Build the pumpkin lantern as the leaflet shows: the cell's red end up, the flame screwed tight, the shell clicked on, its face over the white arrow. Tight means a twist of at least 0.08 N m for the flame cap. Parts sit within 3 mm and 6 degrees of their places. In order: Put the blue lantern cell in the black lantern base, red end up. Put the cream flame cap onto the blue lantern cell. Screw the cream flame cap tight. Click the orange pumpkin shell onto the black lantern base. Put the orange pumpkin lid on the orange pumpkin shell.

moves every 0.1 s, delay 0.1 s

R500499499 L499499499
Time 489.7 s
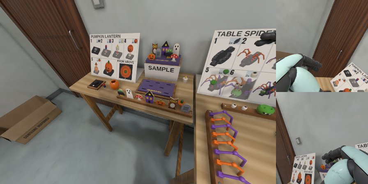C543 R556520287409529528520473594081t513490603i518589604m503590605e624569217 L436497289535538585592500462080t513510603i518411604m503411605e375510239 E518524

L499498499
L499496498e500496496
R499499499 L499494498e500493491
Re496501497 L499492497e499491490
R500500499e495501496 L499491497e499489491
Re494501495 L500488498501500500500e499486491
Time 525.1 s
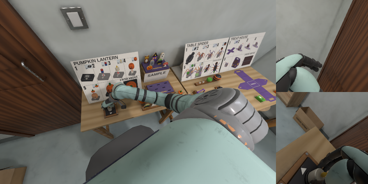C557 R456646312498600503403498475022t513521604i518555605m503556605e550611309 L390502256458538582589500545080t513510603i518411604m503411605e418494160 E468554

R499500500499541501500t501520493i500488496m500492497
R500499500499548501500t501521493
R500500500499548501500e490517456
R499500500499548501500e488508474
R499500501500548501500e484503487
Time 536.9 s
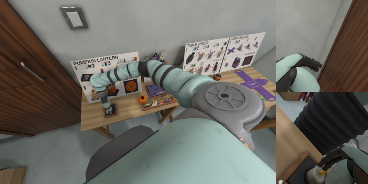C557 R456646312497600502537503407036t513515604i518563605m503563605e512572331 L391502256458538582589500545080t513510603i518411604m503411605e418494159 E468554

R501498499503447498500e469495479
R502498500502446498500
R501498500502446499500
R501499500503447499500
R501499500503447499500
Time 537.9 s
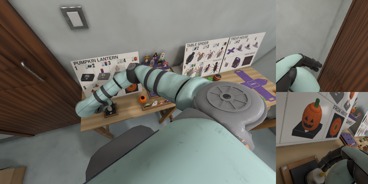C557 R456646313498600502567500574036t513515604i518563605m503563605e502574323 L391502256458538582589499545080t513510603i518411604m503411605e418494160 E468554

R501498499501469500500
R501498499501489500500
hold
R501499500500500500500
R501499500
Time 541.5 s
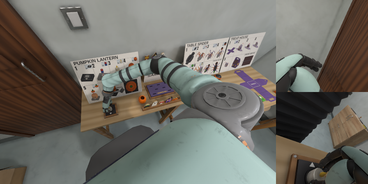C557 R456646312499600503457503410021t513521604i518555605m503555605e530573338 L391502256458538582589500545080t513510603i518411604m503411605e418494159 E468554

R501500499499543502500e517488507
R502499498499540502500e521508500
R501499497499540502500t500520494
R500499498499543503500
R501499499500547503500
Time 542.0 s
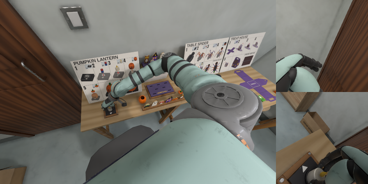C557 R456646311500600502404500472021t513522604i518555605m503555605e543574339 L390502256458538582589499545080t513510603i518411604m503411605e418494160 E468554

R501499500501551502500
R500499501501553502500
R500499501501553502500
R500499500501553502500
R500499500501553502500
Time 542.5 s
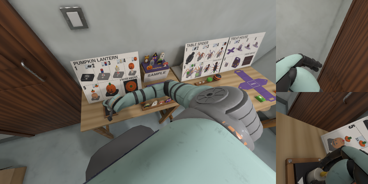C557 R456646312498600501422498563021t512521604i518555605m503555605e546603320 L391502256458538582589500545080t513510603i518411604m503411605e418494160 E468554

R501498500501553501500e467535430
R502498500501550500500t502517495i500491497m501494498
R502499500501532500500t501506499i500496499m500498499
R502499499502512500500t500499500i500501500m500501500
Rm500501500
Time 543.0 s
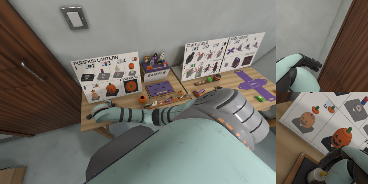C557 R456647313497600501498499600022t512521604i518555605m503556605e531619288 L390502256458538582589499545080t513510603i518411604m503411605e418494160 E468554

R502498500501497500500t500498500i499501500m500501500
R501498500501479499500t500498500i499502500m500502500e517494531
R500498500502459499500t500495500i500505500m500506500
R501498500501449499500t500495500i500506500m500506500
R502499500500447498500t501497500i500504500e530459569
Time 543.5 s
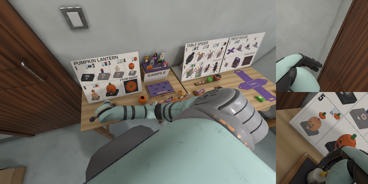C557 R455647313497600504469496595029t512518604i518559605m503559606e537616300 L391502256458538582589499545080t513510603i518411604m503411605e418494160 E468554

R502499499500447498500
R502497499500446499500
R502497499500446499500e509446546
R502497499500446499500
R502497499500447499500
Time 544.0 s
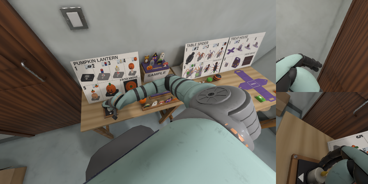C557 R456647311498600504403497524036t513515604i518563605m503564606e548591330 L390502256458538582589500545080t513510603i518411604m503411605e417494160 E468554

R502497498499449499500
R501497502500457499500
R499496505501466499500e473469506
R500496502501469499500e492505497
R502497499500464499500e495520493
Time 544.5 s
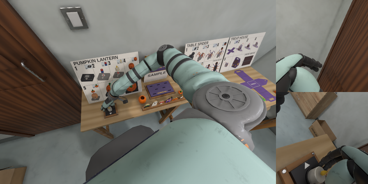C557 R456647312498600504418501443036t513515604i518563605m503564606e534563342 L391502256458538582589500545080t513510603i518411604m503411605e418494159 E468554

R502498499500455499500
R501499499500449499500
R500498499501448498500
R500498499502448498500e456500484
R500498500502447498500
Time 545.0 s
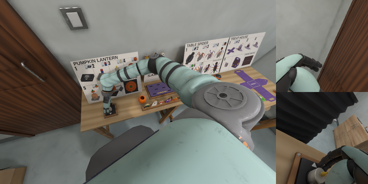C557 R456647312497600502489502401036t513515604i518563605m503564606e523572336 L391502256458538582589500545080t513510603i518411604m503411605e417494159 E468554

R501499500502447498500
R502499500503447498500
R501498501503447498500e466494478
R501498501503447498500
R501498501503448498500
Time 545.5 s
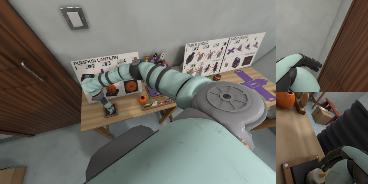C557 R457646312497600501578503438036t513515604i518563605m503564606e502571325 L391502256458538582589500545080t513510603i518411604m503411605e418494159 E468554

R500499501503448499500
R500499501503447499500
R501498500503447499500
R500499500503447499500
R500499500503447499500e509504506
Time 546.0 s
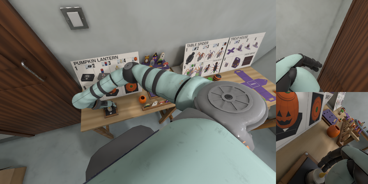C557 R457646313498600501594502533036t513515604i518563605m503564606e498571321 L391502256458538582589500545080t513510603i518411604m503411605e418494160 E468554

R500499500502448499500
R500499499502448499500
R501498499501458500500e518503512
R502498499501479500500
hold
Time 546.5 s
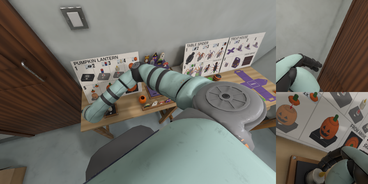C557 R456646313498600503528498596036t513515604i518563605m503564606e506573327 L391502256458538582589500545080t513510603i518411604m503411605e418494160 E468554

hold
hold
Rt500505500i500495500m501494499
R501499500
Rm500495500
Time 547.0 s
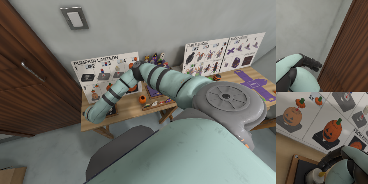C557 R456646313498600503523497597034t513515604i518562605m503562605e506573327 L391502256458538582589499545080t513510603i518411604m503411605e418494160 E468554

Rt500504500i500496500m500496500
Ri500496500m500496500
Rt500498500i500496500m500495500
Rt500503500i500498500m500499500
Rt501513497i500494498m500498499
Rt502522494i500490497m500496498
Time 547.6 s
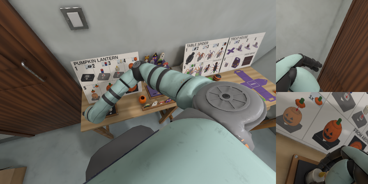C557 R456646313498600503524497597025t513518604i518556605m503555606e506573327 L391502256458538582589500545080t513510603i518411604m503411605e418494160 E468554

Rt502522493i500488496m500494497
R501499500499510501500t502521493i499486495m500492497
R502499500499531501500t501518495i499487496
R502499500499547501500t501514496i499490497m501494498
R501499499499553502500t501517495i499489497m501494498
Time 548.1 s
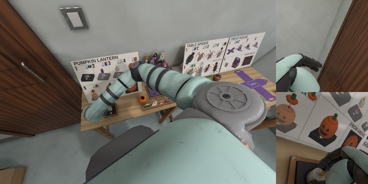C557 R456647313498600503544499590022t513521604i518556605m503555605e503572325 L391502256458538582589500545080t513510603i518411604m503411605e418494160 E468554

R501498499499553502500t501519494i499488496
R502498499498553501500t502522493i499487496m500493498
R502499499498553502500
R501499499499552502500
R501499499499552502500
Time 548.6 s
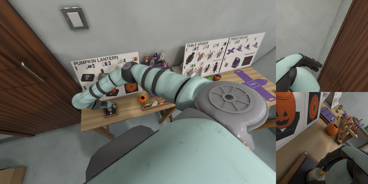C557 R456647312498600503600502509022t513521604i518555605m503555605e497570321 L391502256458538582589500545080t513510603i518411604m503411605e418494160 E468554

R501499499498552502500
R501499499498553502500
R501499499498552502500e526501520
R501499499498552502500
R501499499499552502500
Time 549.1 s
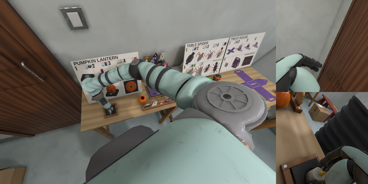C557 R456647312498600503560504420021t514521604i518556605m503555605e505570328 L391502256458538582589500545080t513510603i518411604m503411605e418494159 E468554

R500500500499553502500e541501521
R500500500498553502500
R500499500498552502500
R500500500499552502500e534489513
R500500500499548502500
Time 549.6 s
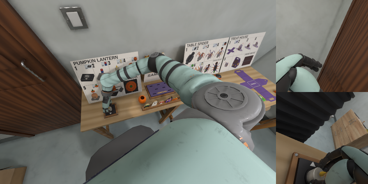C557 R456647312499600503473503404021t514521604i518556605m503555605e527570338 L391502256458538582589500545080t513510603i518411604m503411605e417494159 E468554

R500499500499537502500e505474508
R500500500500529502500e492471505
R500500498499526501500e502493502
R500500497498529501500
R500500498499540501500
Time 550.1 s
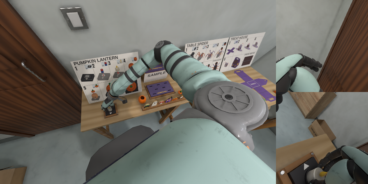C557 R456647312498600503414500449021t514521604i518555605m503555605e531560342 L390502256458538582589500545080t513510603i518411604m503411605e417494160 E468554

R500500501500550502500
R500500502500554503500
R500500501500554502500
R500500501500554501500
R500500501501555501500
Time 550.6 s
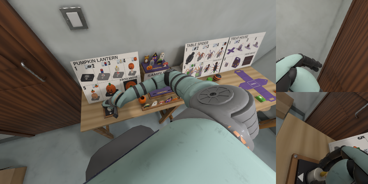C557 R455647312498600501408498539021t512521604i518555605m503555605e546592330 L391502256458538582589500545080t513510603i518411604m503411605e417494160 E468554

R501500501501555501500e477548443
R502500501501546501500
R502500501501524500500t508521494m501492497
R503500501501507499500t511521494
hold
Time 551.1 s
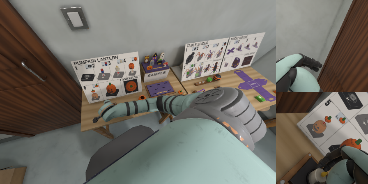C557 R455647313497600502466497594020t506522603i519553605m503556606e538613306 L390502256458538582589499545080t513510603i518411604m503411605e418494160 E468554

Rt514521494m500490496
Rt509513497i498493498m500494498
R502500501t501502500i500499500m500499500
Rt499499500i500501500m500501500
Rt500499500i500502500m500502500
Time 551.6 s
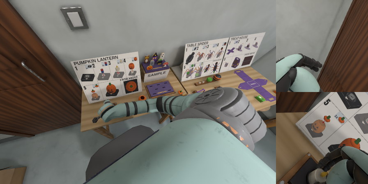C557 R455647312497600503467496594021t506521604i519553605m504556605e538613305 L391502256458538582589500545080t513510603i518411604m503411605e418494160 E468554

R502498501500500499500t500499500i500502500m500503500
R502493500t500498500i500502500m500503500
R501488499t502494500i500508500m500507500
R501484499t505493500i499509500m500507500
R501483500t506495500
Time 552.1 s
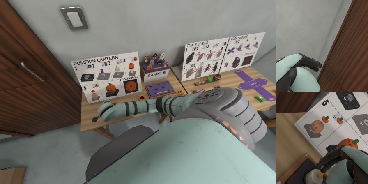C557 R456645313498600503467497594030t506517604i520558605m504561606e537613304 L390502256458538582589500545080t513510603i518411604m503411605e418494160 E468554

R501485500t504498500i499503500
R501489499t503500500i499501500e498499501
R501494499e499499502
R501497500
hold
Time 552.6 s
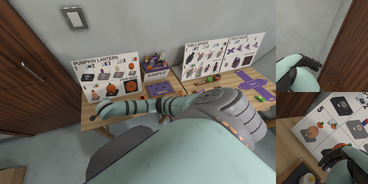C557 R456639313498600503467497594041t512513604i518565605m504566606e536613304 L390502256458538582589500545080t513510603i518411604m503411605e418494160 E468554

hold
R504493501499495502500t500499500i500502500m500501499
R508486504498490503500t500498500i500503500m500502499
R513483507498487504500t500497501i500503500m500502500
R517484510497485505500m500502500
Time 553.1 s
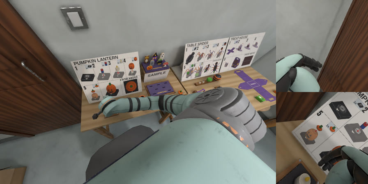C557 R458635314495600501458497591043t512512604i518567605m504567605e539612307 L390502256458538582589499545080t513510603i518411604m503411605e418494160 E468554

R521486513496483505500t500498500i500502500m500502500
R523488515496483505500t500498500i500502500m500502500e544472530
R525491515495483505500t500497500i500503500m500503500e547468526
R525493515495482505500
R525495515495482504500t500497500i500503500m500503500
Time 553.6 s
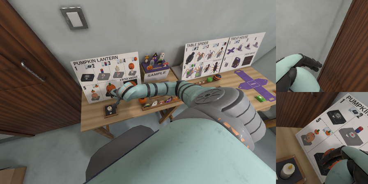C557 R469629321487599491431498573050t512508605i518571605m504571605e561599322 L390502256458538582589500545080t513510603i518411604m503411605e417494160 E468554

R525496515494483504500
R526497515494483504500t500497500i500503500m500503500
R526498516494482503500
R525498516493482503500t500497500i500503500m500503500
R525499516493483503500i500503500
